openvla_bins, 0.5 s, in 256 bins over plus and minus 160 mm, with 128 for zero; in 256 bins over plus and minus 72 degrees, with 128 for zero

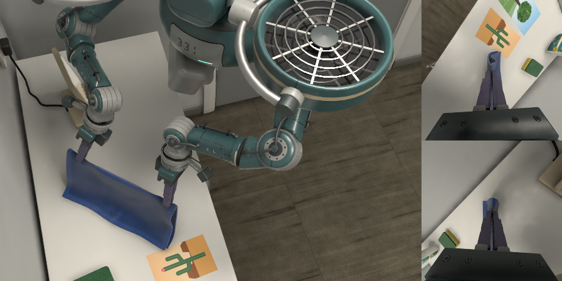R -326 37 1477, -40 56 72, 45 -57 69, 4. L -103 144 1420, -16 70 69, -45 57 -68, 4. Camera 1439, 2 -50 -87

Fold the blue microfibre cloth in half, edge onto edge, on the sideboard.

155 114 204 114 122 132 0 155 113 204 114 121 131 0
